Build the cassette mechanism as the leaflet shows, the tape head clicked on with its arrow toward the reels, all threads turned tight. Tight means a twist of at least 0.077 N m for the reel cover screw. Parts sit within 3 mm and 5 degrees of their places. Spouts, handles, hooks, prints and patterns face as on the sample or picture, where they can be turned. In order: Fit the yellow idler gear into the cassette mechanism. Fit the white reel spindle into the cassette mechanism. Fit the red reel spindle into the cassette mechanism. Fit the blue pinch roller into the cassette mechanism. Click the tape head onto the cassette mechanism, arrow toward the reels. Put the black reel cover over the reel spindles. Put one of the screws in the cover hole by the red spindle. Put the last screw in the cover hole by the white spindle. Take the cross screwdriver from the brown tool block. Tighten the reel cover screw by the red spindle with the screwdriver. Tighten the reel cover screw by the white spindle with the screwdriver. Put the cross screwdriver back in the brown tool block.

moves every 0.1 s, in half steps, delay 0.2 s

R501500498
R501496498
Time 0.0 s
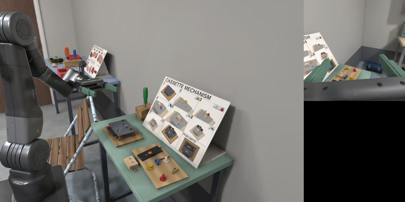C523 R453577453580507441441488420110e388513422

R501484498e500484500
R500470500e499468502
R500458500e500458500
R501448498e498458493
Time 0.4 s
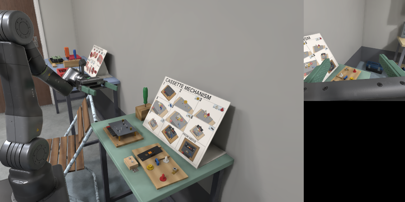C523 R453573453580507441441488420110e388510422

R501448498e499458491
R501458498e500460500
R500460500e500460500
R501460498e500460500
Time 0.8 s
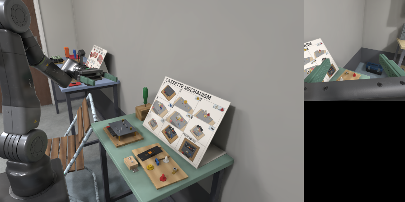C523 R453563453580507440441488420110e388501421

R501460498e500460500
R501462498e499460502
R500462500e501460503
R500460500e500460500
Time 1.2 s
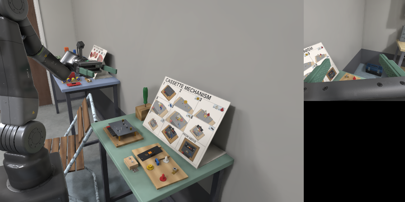C523 R453554453580507440441488420110e388492421

R501464498e501460503
R501476498e503464510
R501490498e501480509
hold
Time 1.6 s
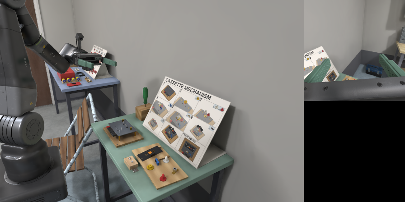C523 R453547453580507441441489420110e388484422

hold
hold
hold
R504512491507504503460
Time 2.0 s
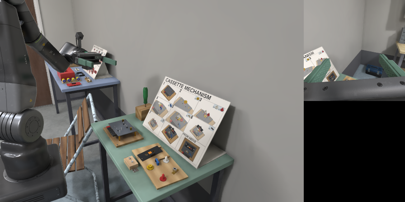C523 R453547453580507441441488420110e388483422

R509528478516512504460
R514554460530522505460
R515578446544532509500
R510592437553542508460
R499596437556550505463
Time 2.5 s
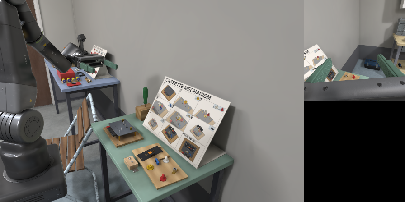C523 R456556447572520434432499426081e390483422

R489594446556556501500
R482588454553558497500
R476582463549560496500
R472578472547560495500
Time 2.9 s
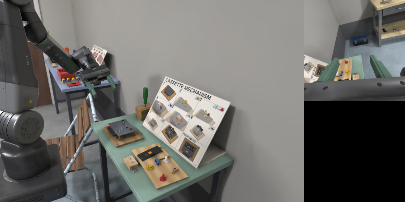C523 R455576434544550426410522462062e393484423

R471572482544562492500
R470566488542564491500
R472558495538568491500
R473554502536568491500
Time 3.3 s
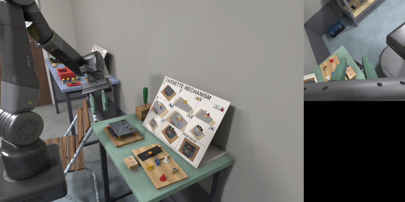C523 R449593429514573434406531515033e396484423

R477550510533568492500
R479544515532570491500
R484538519527572491500
R487534523527572491500
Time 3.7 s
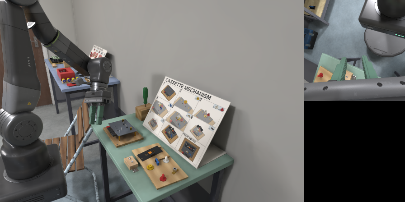C523 R444605430490588454430526566033e399484422

R494530526524572492500
R498526527522574494500
R503522529521574495500
R510518528521574495500
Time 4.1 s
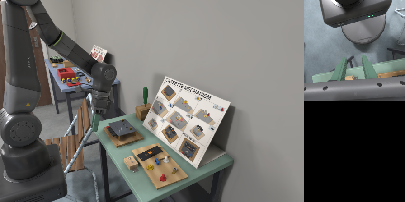C523 R442612435478596481477514596033e402484421

R518514526519574497500
R522510526519574497500
R527508524518574498500
R531506521519576501500
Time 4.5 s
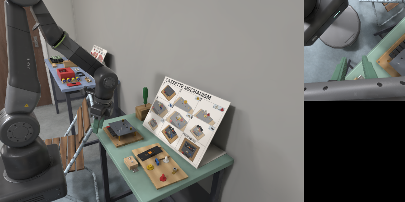C523 R444616441478597508533499594033e404484419

R538504519518576503500
R542500514518574503500
R546498508518574503500
R549496502518574503500
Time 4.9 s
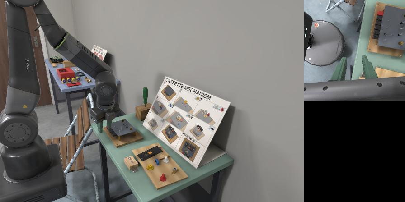C523 R452617446489594531579489561033e407485417

R551494496517574505500
R552494493519574506500
R555494487519574506500
R555492481519574507500
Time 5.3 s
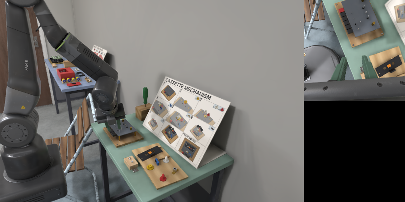C523 R463616446507589545599488508033e409485414

R553492476519570507500
R546492475519562506500
R532494480514544503500
R519496486507526503500
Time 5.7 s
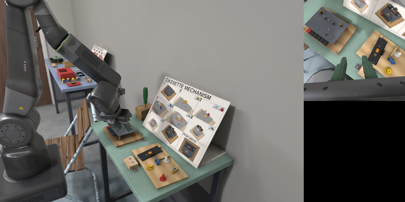C523 R474615442528583548589496455033e410485412

R509498493504512501500
hold
R497500501
hold
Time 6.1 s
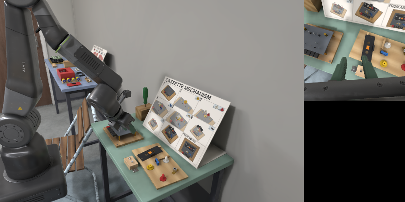C523 R479614439535581547580501439033e411485411

hold
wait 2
R497498501
hold
hold
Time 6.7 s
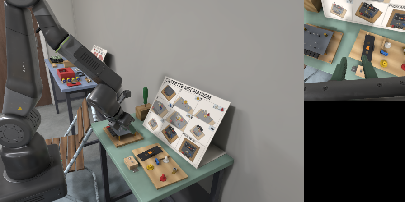C523 R478614439535581547580501440033e411485411

hold
R507494494
R519494484497502501500
R537520472495506502500
R552550460495508502500
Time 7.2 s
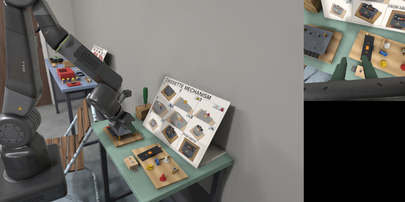C523 R480614438535581547580500439033e411485411

R562568453496508505500
R562572452494508504500
R556572456494506504500
R550568462495506502500
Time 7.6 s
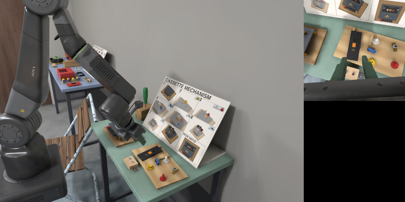C523 R492627428535584541576501435033e431492410

R534554475
R516536487497502501500
R505516493
R501504498
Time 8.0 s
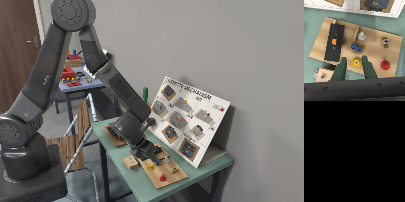C523 R500639422534586538574500433033e446501408

hold
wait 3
R496496500
hold
R497498501
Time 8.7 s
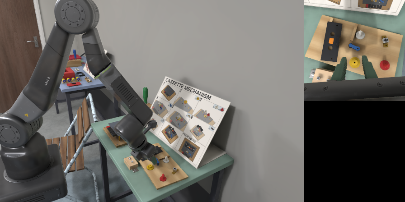C523 R501639422534586538574500433033e447501408

hold
hold
R498516499
R498532499500502500500
R498534499
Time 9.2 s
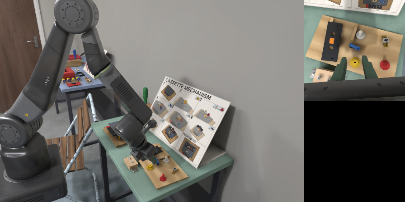C523 R501640422534586538574500433033e448502408

R497524501
R497512501
hold
hold
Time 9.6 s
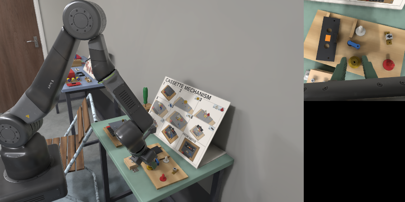C523 R501646422535586538573500432033e453506407

R497498501500500500476
hold
hold
hold
hold
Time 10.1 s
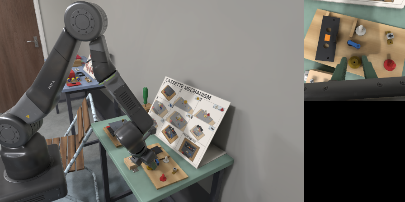C523 R501646422535586538573500432015e453506407

hold
R497496501
R493482508501496498500
R487466521501490498500
R474452550500480500500
R460446579500470500500
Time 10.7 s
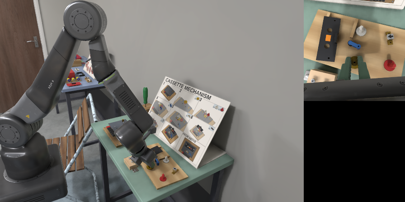C523 R500644423534586539575500434014e450503408

R451448597500464500500
R449452602500460500500
R448452604500460500500
R447452602500460500500
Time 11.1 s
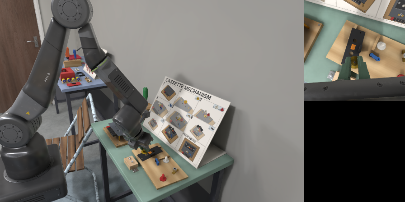C523 R492633441525586545588500452014e437496418

R447454602502460501500
R447454602502458501500
R447452602502458501500
R448456600502460501500
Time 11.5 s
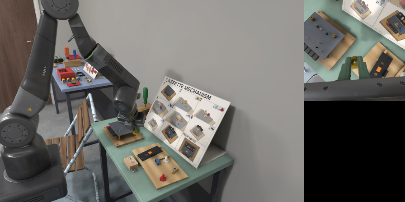C523 R480623463510586550598500481014e426492425

R448472600500460500500
R450498594500462500500
R465544568502472501500
R482580534502486501500
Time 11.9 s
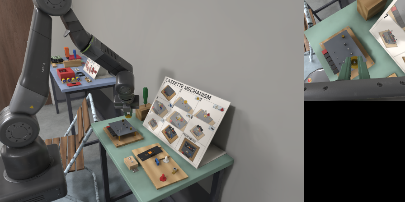C523 R469616485494586550599500511014e420492433

R494578510
R497554501
R499526497
R500508496
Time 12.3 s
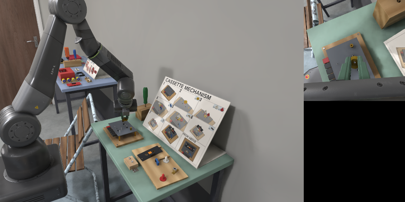C523 R466630492489586550598500521014e430499443

hold
R499498497500498500500
hold
hold
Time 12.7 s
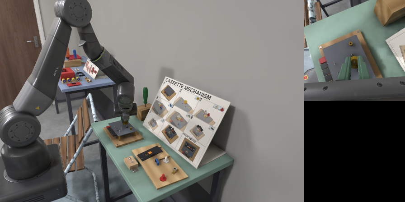C523 R466633492489586550598500521014e431499443

hold
hold
hold
R499500497
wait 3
R499502497
R501504498
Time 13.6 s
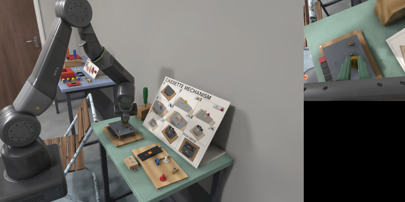C523 R466633492489586550598500522014e431500443

R500506500
R498506499
R498506499
R499506497
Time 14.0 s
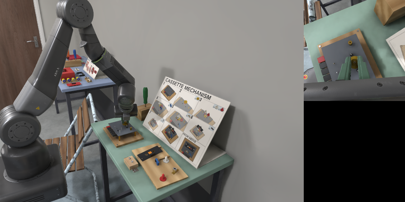C523 R466634492489586550598500522014e432500444

hold
hold
hold
R498506499
